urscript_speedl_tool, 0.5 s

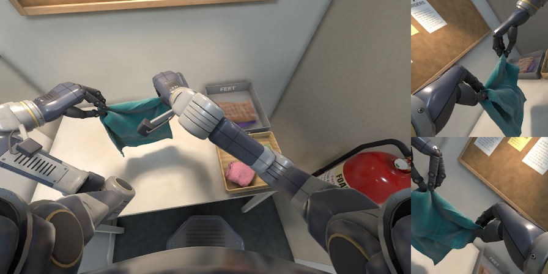R -125 364 367, -27 85 45, -43 -52 74, 3, tips 16 39 125, 21 58 126, 4 55 126, -13 49 122, -28 51 109. L -298 365 323, 29 85 43, -48 52 -71, 2, tips 17 -36 125, 22 -53 126, 4 -55 126, -13 -47 121, -28 -49 109. Base. Head 0 58. Camera 1507, 0 85 53, 100 0 0

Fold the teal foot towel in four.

speedl(in_tool([0.013, -0.070, -0.063, 0.08, 0.04, -0.05]), a=5) # right
rq_move(255) # right
set_thumb([0.000, 0.000, 0.000]) # right
set_index([0.000, 0.000, 0.000]) # right
set_middle([0.000, 0.000, 0.000]) # right
set_ring([0.000, 0.000, 0.000]) # right
set_little([0.000, 0.000, 0.000]) # right
speedl(in_tool([0.073, 0.049, -0.026, -0.07, 0.17, 0.30]), a=5) # left
rq_move(255) # left
set_thumb([0.000, 0.000, 0.000]) # left
set_index([0.000, 0.000, 0.000]) # left
set_middle([0.000, 0.000, 0.000]) # left
set_ring([0.000, 0.000, 0.000]) # left
set_little([0.000, 0.000, 0.000]) # left
set_base([0.000, 0.000, 0.000])
set_head([0.00, 0.00])
